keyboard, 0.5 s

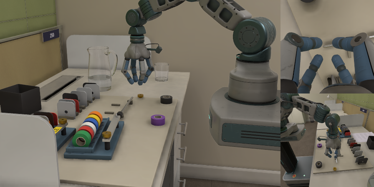R -14 367 1431, 0 100 -1, -94 0 -35, 35, tips 0 -27 157, 27 0 157, 0 27 157, -27 0 158. Base. Camera 480, 0 29 96, 100 1 0

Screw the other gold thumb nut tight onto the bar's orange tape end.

> d11 f42 w57 q13
